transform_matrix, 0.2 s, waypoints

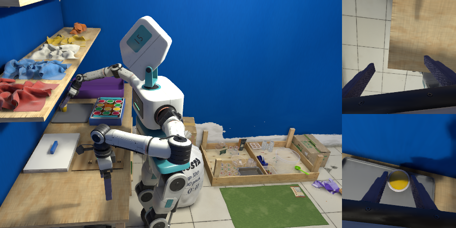R 535 -719 61, 59 -10 -80, -17 -99 0, 57. L 380 350 162, 0 0 -100, 0 -100 0, 128. Base. Camera 462 1201 956, -35 -81 -47, -93 37 5
right matrix: 0.790 -0.168 0.590 0.535 -0.137 -0.986 -0.098 -0.719 0.598 -0.004 -0.802 0.061; gripper: 0.057
left matrix: 1.000 0.001 0.001 0.380 0.001 -1.000 -0.001 0.350 0.001 0.001 -1.000 0.162; gripper: 0.128
base: 0.000 0.000 0.000

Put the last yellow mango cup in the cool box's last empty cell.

right matrix: 0.790 -0.160 0.592 0.535 -0.128 -0.987 -0.096 -0.719 0.599 0.000 -0.800 0.061; gripper: 0.054
